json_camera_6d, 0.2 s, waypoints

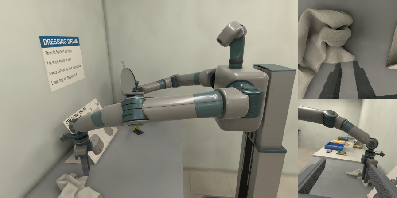R -122 26 1199, -14 34 -93, -99 0 15, 100. L -316 369 944, 4 95 31, -15 -30 94, 27. Base. Camera 667, -4 -95 -31
{"right": {"position": [-0.122, 0.026, 1.199], "rotation": [-0.046, -0.940, -0.339, -0.989, -0.004, 0.146], "gripper": 0.100}, "left": {"position": [-0.316, 0.369, 0.944], "rotation": [-0.988, 0.088, -0.130, -0.151, -0.299, 0.942], "gripper": 0.027}, "base": [0.000, 0.000, 0.000]}

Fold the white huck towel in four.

{"right": {"position": [-0.122, 0.026, 1.199], "rotation": [-0.047, -0.940, -0.339, -0.989, -0.003, 0.146], "gripper": 0.100}, "left": {"position": [-0.315, 0.395, 0.953], "rotation": [-0.985, 0.091, -0.144, -0.165, -0.299, 0.940], "gripper": 0.027}, "base": [0.000, 0.000, 0.000]}
